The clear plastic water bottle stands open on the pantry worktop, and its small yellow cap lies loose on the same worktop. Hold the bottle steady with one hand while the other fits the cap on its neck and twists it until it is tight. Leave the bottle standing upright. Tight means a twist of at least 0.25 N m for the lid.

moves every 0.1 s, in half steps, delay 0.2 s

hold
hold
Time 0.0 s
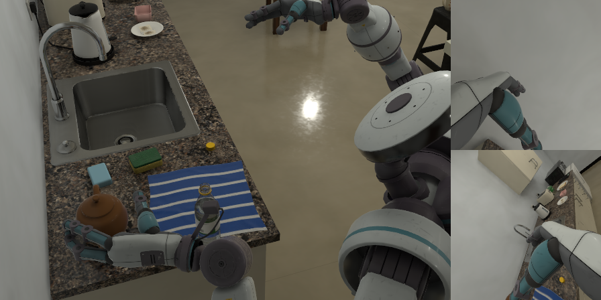C540 R523662580420517442444515582119t521486652i530630654m506630655e647740619 L439674413438507578579506561119t521513652i530370654m506370654e520754310

Ri501500500m501500500
Ri503500500m502500500
Rm503500500
Ri503501500
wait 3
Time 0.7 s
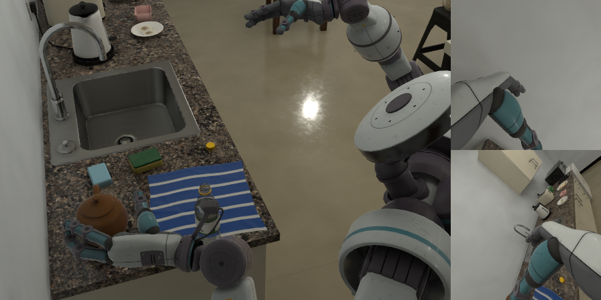C540 R523662580420517442444515582119t521486652i533630654m509630655e647740619 L439674413438507579579506561119t521513652i530370654m506370654e520754310

R498502501502500499500i500497501 L501502502
R491514499508496494500t500503501i500494501m500496500 L508510508495508504500t500497501i500503501m500504500
R481530497514494487500t500507501i500491501m500493500 L515522515490516507500t500493501i500507501m500507500
R467552494521492482500t500510501i500490500m500490500 L524536525484522509500t500490501i500510501m500510500
R458566494527490477500t500511501i500490500m500489500 L530546535482528508500t500489500i500511500m500511500
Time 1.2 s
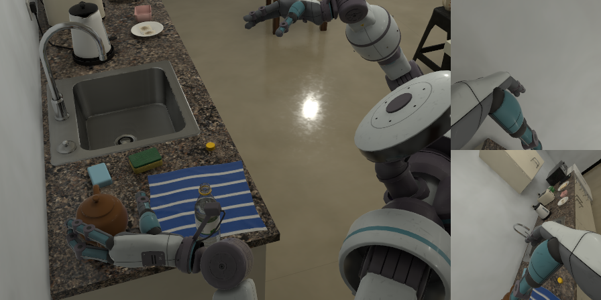C540 R522665580422522442443514581119t521487652i534625655m509628654e647740619 L440676414441508581581509558119t521512652i530372654m506372654e521756311

R454574494529488477500t500511500i500489500m500489500 L532550540481530506500t500495500i500503500m500505500
R454574494529488477500t500511500i500489500m500489500 L533550542480530504500t500496500i500504500m500505500
R456576493529488477500t500511500i500489500m500489500 L534550544479528502500t500493501i500504500
R456574493529488477500t500510500i500496500m500489500 L534550544478528500500t500498500i500500499m500501500
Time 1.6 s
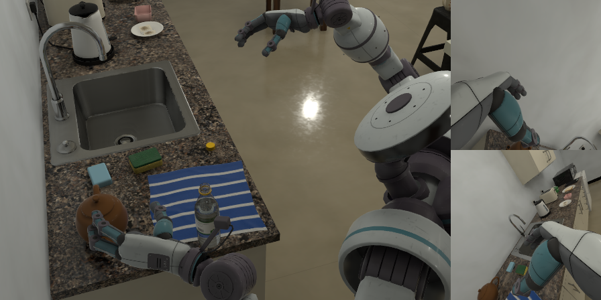C540 R514680579432545442439508579092t522501654i534612655m509615654e642739620 L447686422457516589590520540098t522501653i530382655m506382654e526767312

R454574494529488477500t500504500i500496500m500495500 L532550545477530501500t500499500i500499500m500501500
R453576492529488477500t500503500i500497500m500496500 L530550546477530501500t500502500i500499500
R453576492529490477500t500498500i500500499m501500500 L530550546478528499500
R455576491529490477500t500506500i500497500m500496500 L531550548479528496500e503464481
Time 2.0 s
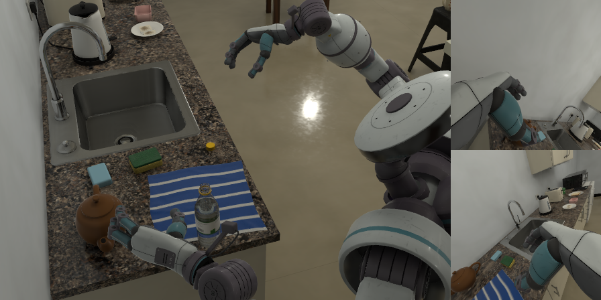C540 R505696577446567449433502574072t522511653i534604655m509604655e631739620 L455697432475531592595526517094t522498653i530383655m506384654e530769311

R455576491529488477500t500500499i500499500m500499500 L531550548478530494500e497454482
R455576491529488477500t500502500m500499500 L529550548476530495500
R453576492530488479500 L529548548476528495500
R453580492530488479500t500501500 L529552548477528492500
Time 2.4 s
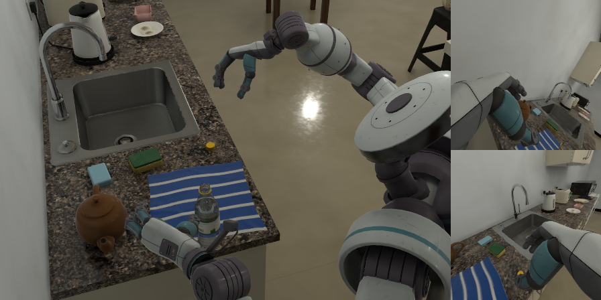C540 R496714576463584461427500568068t522514653i534602655m509602655e619740620 L463708442495545589597524493094t522499654i530385655m506385654e530762308

R455580491529488477500 L530552546478528490500
R457578490529490477500 L530552546478528490500
R459572489530490479500 L527550543478530490500
R463566490530488479500 L522546536479530487500
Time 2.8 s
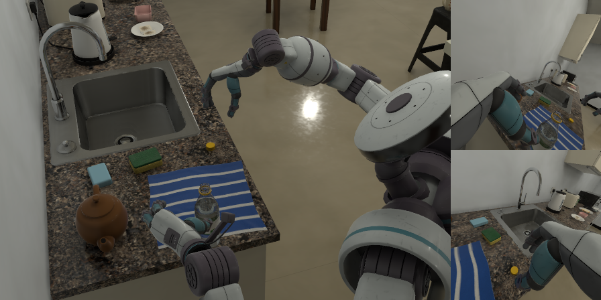C540 R487731575482596478421499561067t522514653i534602655m509602655e606741617 L470720451515559579594516470094t522499654i530385655m506385654e526750306

R473550492526490480500 L515534526482524488500
R482532494520492485500 L512524517486520488500
R492514497512496493500 L506512508492512492500
hold
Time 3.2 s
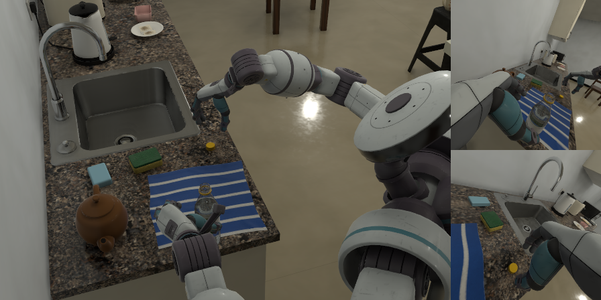C540 R480743574498600497416500555067t522514653i534602655m509602655e594741614 L475729458534567566587504451094t522499654i530385655m506385654e520730305

hold
hold
R497516499t500502500i500498500m500498500 L498510510i500501500m500502500
R496532500t500505500i500495500m500495500 L498522525t500497500i500505500m500505500
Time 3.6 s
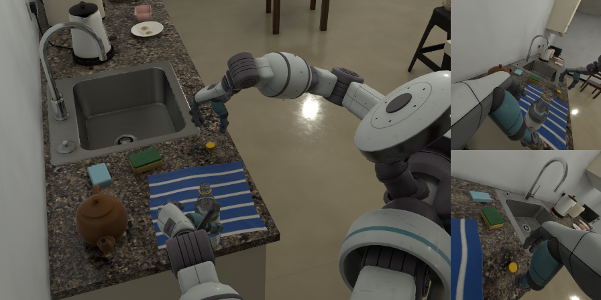C540 R480745574500600500416500554067t522514653i534602655m509602655e592740614 L476729458538567563585500448094t522499654i530385655m506385654e518724306

R494550502t500509500i500491500m500491500 L504538540m500505500
R495562504t500511500i500490500m500489500 L510546548i500505500m500504500
R498566501t500503500i500499500m500498500 L517548545t500497500
R499558498497500499500t500512498i499495499m500495498 L521542539t500497500
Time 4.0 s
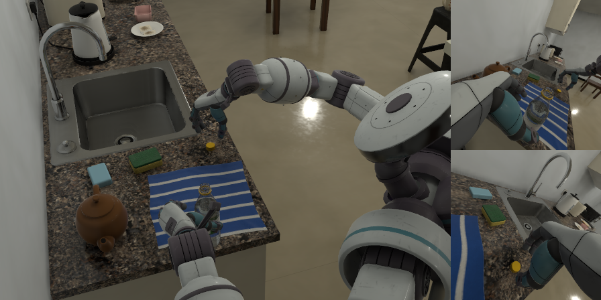C540 R479752574500600500416500554055t522520653i534595655m509596655e593743614 L476735464539567563585500448087t522497654i530389655m506389654e516716307

R499542498t500499500i500498500m500498500 L517530530500498500500t500501500
R500528500500500500500t500502500i500496500m500496500 L510520519t500496500i500504500m500503500
R500514500t500504500i500497500m500497500 L506510508t500501500i500501500m500501500
Rt501517497i499492499m500493498 L503502501500500500500t500499500i500501500
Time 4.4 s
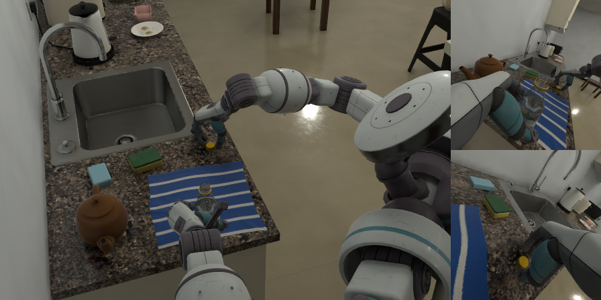C540 R479763574501600499416501554043t522527652i533590654m509590654e596748613 L480743471538568563586500448084t522495654i530391655m506390654e512701312

Rt500500501i500499500m500500501 Lt500500499i500498500m500499500
Ri501502500m500502501 L500500500
Rt499490502i501504501 Lt500499500
hold
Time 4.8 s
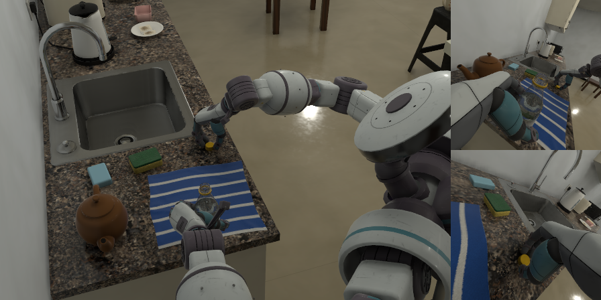C540 R479764574500600500416500554032t522534652i533586654m509587654e596749613 L480744472538567563586500448082t522494653i530392655m506391654e511699313

R498502501
R498504501
R500506500
R501508502
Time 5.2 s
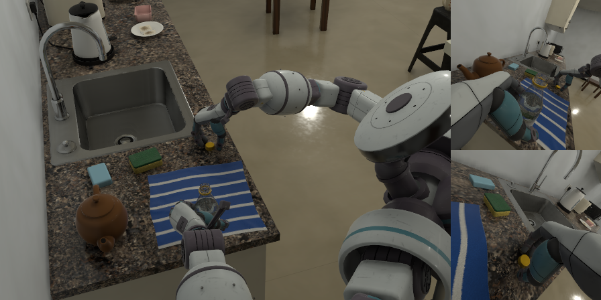C540 R478764574500600500416500554042t521527653i534589655m509589655e596749613 L480744472538567563586500448082t522493653i530391655m506391654e511698313

R500500500
hold
hold
hold
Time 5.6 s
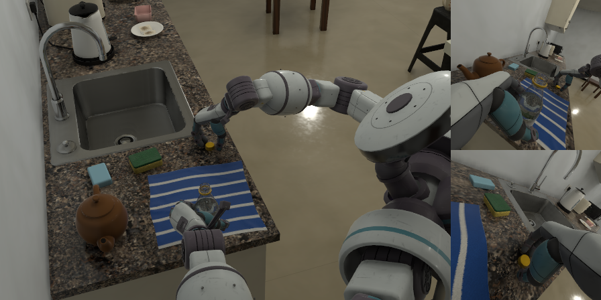C540 R478764574500600500416500554042t521526653i534589655m509589654e597749613 L480744472538567563586500448081t522493654i530391655m506391654e511698313

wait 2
R501502502t500504500i500497500m500498500 Lt500499500i500501500m500502500
R501504502500498500500t500507500i500494500m500495500 Lt500496500i500505500m500505500
Rt500507500
Rt500506500i500493500m500495500 Lt499496500i500505500m500505500
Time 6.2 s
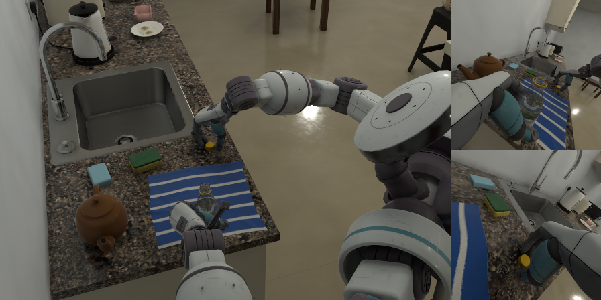C540 R478764574500600500416500554040t521528653i534588655m509588654e597749613 L480744472538567563586500448081t522493654i530392655m506392654e511698313

Rt500505500i500493500m500495500 Lt499496500i500505500m500505500
Rt500505500i500494500m500495500 Li500505500m500505500
Rt500505500i500493500m500495500 Lt500497500i500505500m500505500
Rt500500499i499498499m500495500 Lt500497500i500499500m500505500
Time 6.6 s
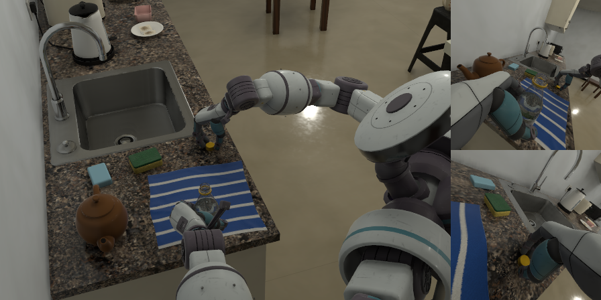C540 R478764574500600500415500553027t521534654i534582655m509582655e597749613 L480744472538567563586500448069t521488654i530398655m506398655e511698313

Rt500505499i499496499m500499500 Lt500496500m500505500
R499502498t501512497i499493498m500497498 Lt500496500m500505500
R499486498499500498500t502518495i499491497m500495497 Lt500496500m500499500
R500466496t502519495i499490497m499493497 Lt500496500
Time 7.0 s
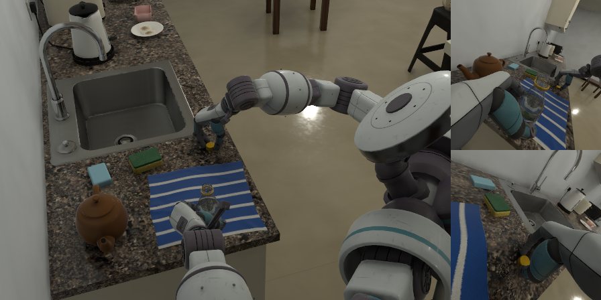C540 R478764574500600500415500553025t521534654i534580655m509579655e597749613 L480744472538567563586500448063t521484654i530398655m506404655e511698313

R500434485498500496500 Lt500497500i500503500m500502500
R498412470498500494500i498489497 Lt500493499i500507500m500506499
R497402453496500495500 Lt501487498i500510499m500509498
R498406440495500493500e444422491 Lt501486498i500509499
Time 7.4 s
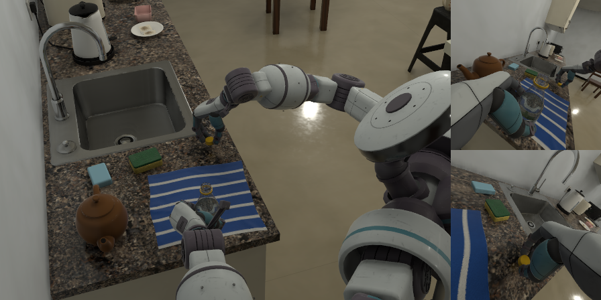C540 R478755572502600499415502553022t521537653i535579655m508579654e594746613 L480744472538568563586500448060t521481654i530399655m506403655e511698313

R500412428497500493500e449390493 Lt501484498i500510499m500510498
R500416419498502494500e457374492 Lt501484498
R502426412496502495500e461374484 Li500509499m500510499
R500430409496500495500e467372479
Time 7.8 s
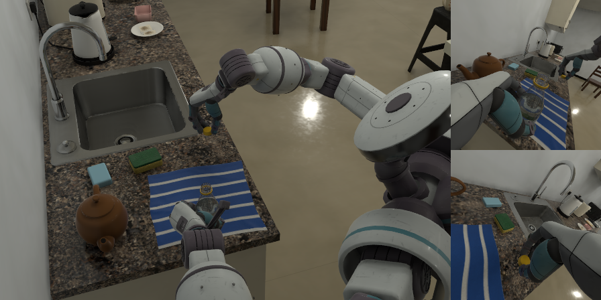C540 R478736559506600496416507553022t521537653i534579655m508579654e583730612 L480744472538568563586500448054t522479653i530404654m506406654e511698313

R499438407495500493500e464378472
R500442402495500493500e462388462
R500450398496502495500e460402456
R501454395496502495500e462406451
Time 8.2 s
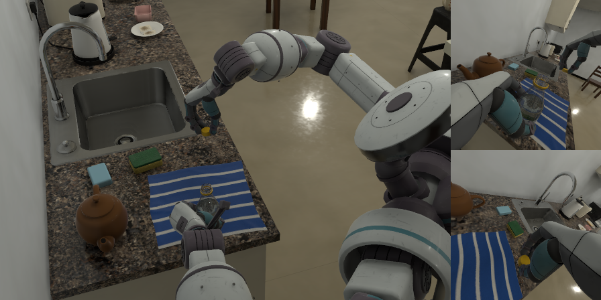C540 R479722539510599494417512554022t521537653i534579655m508579654e575703607 L480744472538568563586500448052t522479653i530405654m506407655e511698313

R500458393496500495500e455422445
R500466393496500495500e444446441
R501472391496500495500e438462437
R500478389495500493500e442462436 Lt500484498
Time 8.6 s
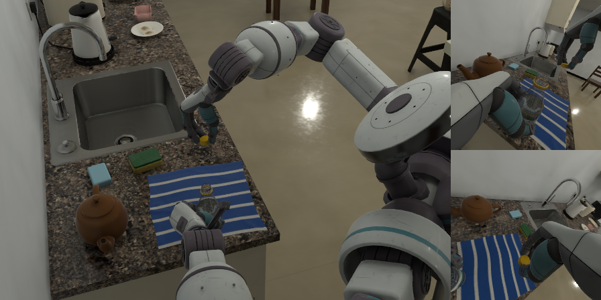C540 R479713516514599491417516554022t521537653i534579655m508579654e566683596 L480744472538568563586500448052t522479653i530405654m506408655e511698313

R500484389495500493500e454442428
R500488389496502495500e458442427
R501496395496502495500e455464430
R501502406496500495500
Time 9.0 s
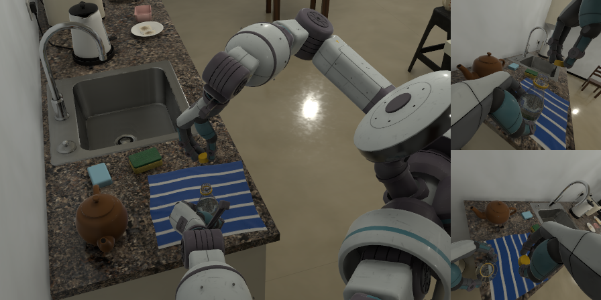C540 R479708493518598489418521554022t521537653i534579655m508579654e554673582 L480744472538568563586500448052t522479653i530405654m506408655e511698313

R500506433496500495500
R499506457
R500504480497500499500
R501500493
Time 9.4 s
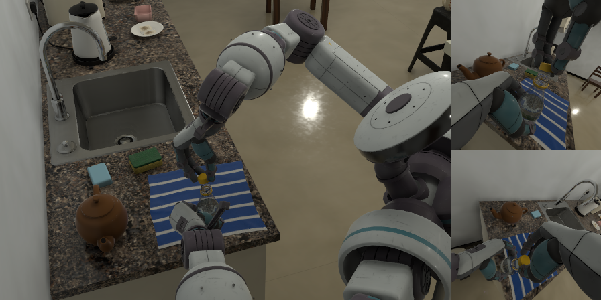C540 R480709475521597486420525554022t521537653i534579655m508579654e545668569 L480744472538568563586500448052t522479653i530405654m506408655e511698313

hold
hold
hold
R501502502
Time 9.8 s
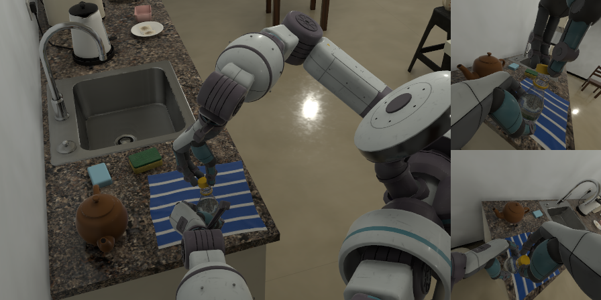C540 R480709473521597486420526554022t521537653i534579655m508579654e543668567 L480744472538568563586500448052t522479653i530405654m506407655e511698313

R500504504 Lt499484497
R500506504
R500506504
R499506503
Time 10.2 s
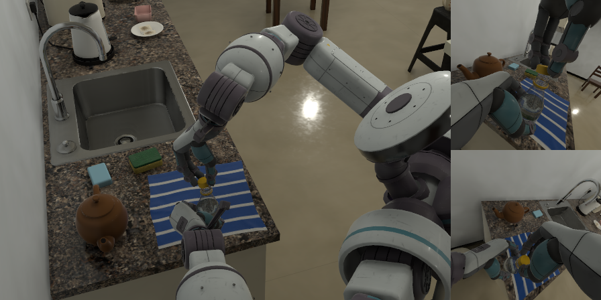C540 R480709474521597486420526554022t521537653i534579655m508579654e544669568 L480744472538568563586500448052t521479653i530405654m506407655e511698313

R501508502
R504508498
R507504497
R508502494503500501500
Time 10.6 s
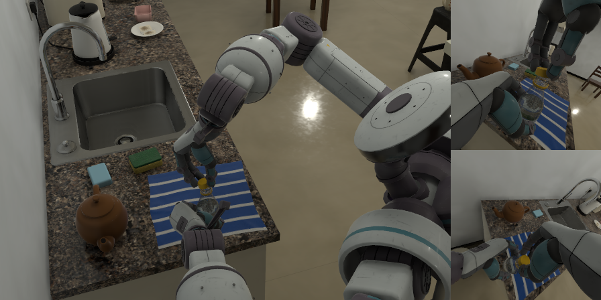C540 R480711474521597486420526554022t521537653i534579655m508579654e544669569 L480744472538568563586500448052t521479653i530405654m506407655e511698313

R508502494507500510500
R507506495512500517500
R506506498513500521500
R504506498513500521500
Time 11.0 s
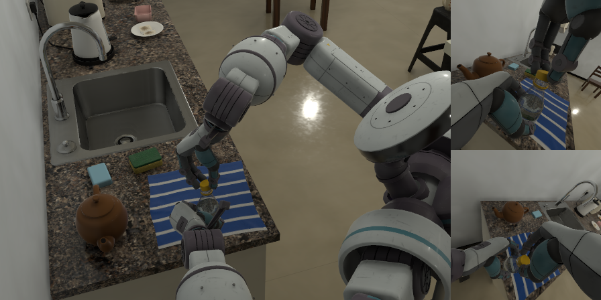C540 R481712473517598489419520554022t521537653i534579655m508579654e544669568 L480744472538568563586500448052t521479653i530406654m506407655e511698313

R504506498512500519500
R504506498511500515500
R502504499506500508500
R500504500503500503500
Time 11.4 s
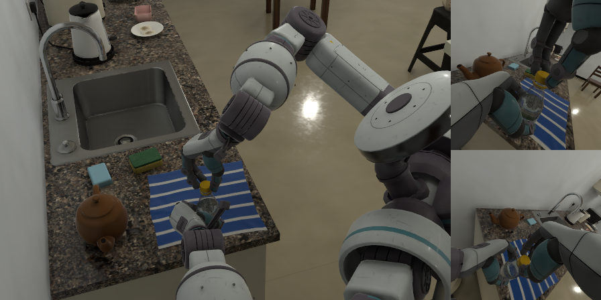C540 R481713473503600498417503555022t521536653i534579655m508578654e545665567 L480744472538568563586500448052t521478653i530405654m506407655e511698313

hold
hold
R500502500499510498500
R499502498499538498500
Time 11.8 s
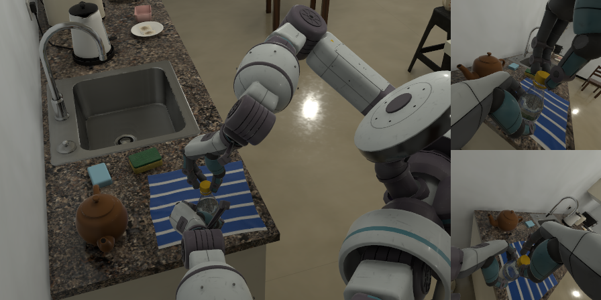C540 R481713473500600500417500555022t521536653i534579655m508578654e546663566 L480744472538568563586500448052t521478653i530405654m506407655e511698313

R498502496499562498500 Lt500485498m501509497
R498502496502574499500
R499502498502578499500
R500500500502578499500
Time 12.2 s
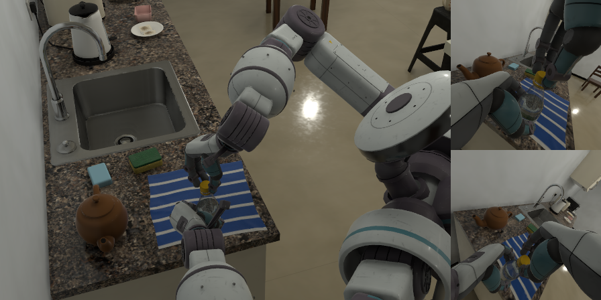C540 R481713473500600499438501578022t521536653i534579655m508578654e543661560 L480744472538568563586500448052t521478653i530405654m506407655e511698313

R498502501501576497500
R497500499501576497500
R498500496501578497500
R499500498502578499500
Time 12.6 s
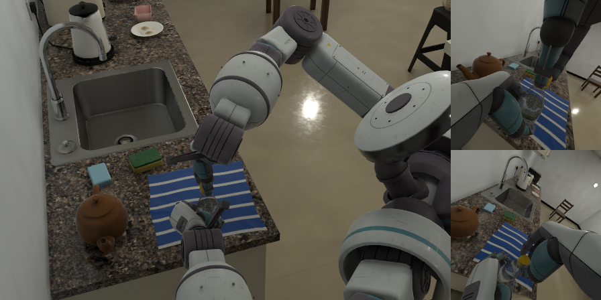C540 R481713473500600500488500599022t520536653i534579655m508578654e539655546 L480744472539568563586499448052t521478653i530405654m506407655e511698313

R498500501500576500500
R498500501500576500500
R501500502500500500500
L500500500
